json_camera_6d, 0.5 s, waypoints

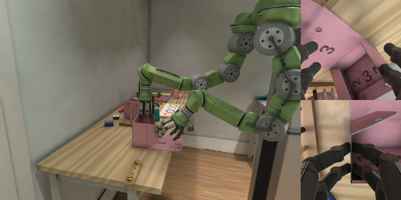R -29 87 1122, -2 97 25, -16 25 -96, 0, tips 19 -5 146, 18 6 146, -18 6 146, -18 -5 145. L 83 177 981, -59 74 33, -70 -26 -67, 97, tips 19 57 147, 18 -57 147, -18 -57 147, -18 57 147. Base. Camera 487, 2 -97 -25
{"right": {"position": [-0.029, 0.087, 1.122], "rotation": [0.986, 0.064, -0.152, -0.163, 0.246, -0.956], "gripper": 0.000, "thumb": [0.019, -0.005, 0.146], "index": [0.018, 0.006, 0.146], "middle": [-0.018, 0.006, 0.146], "ring": [-0.018, -0.005, 0.145]}, "left": {"position": [0.083, 0.177, 0.981], "rotation": [0.409, 0.623, -0.667, -0.695, -0.260, -0.670], "gripper": 0.097, "thumb": [0.019, 0.057, 0.147], "index": [0.018, -0.057, 0.147], "middle": [-0.018, -0.057, 0.147], "ring": [-0.018, 0.057, 0.147]}, "base": [0.000, 0.000, 0.000]}

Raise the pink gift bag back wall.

{"right": {"position": [-0.028, 0.090, 1.123], "rotation": [0.986, 0.063, -0.153, -0.164, 0.247, -0.955], "gripper": 0.000, "thumb": [0.019, 0.025, 0.125], "index": [0.018, -0.036, 0.112], "middle": [-0.018, -0.034, 0.114], "ring": [-0.018, 0.034, 0.115]}, "left": {"position": [0.061, 0.164, 1.033], "rotation": [0.408, 0.624, -0.666, -0.697, -0.258, -0.669], "gripper": 0.098, "thumb": [0.019, 0.056, 0.147], "index": [0.018, -0.057, 0.146], "middle": [-0.018, -0.057, 0.146], "ring": [-0.018, 0.056, 0.146]}, "base": [0.000, 0.000, 0.000]}
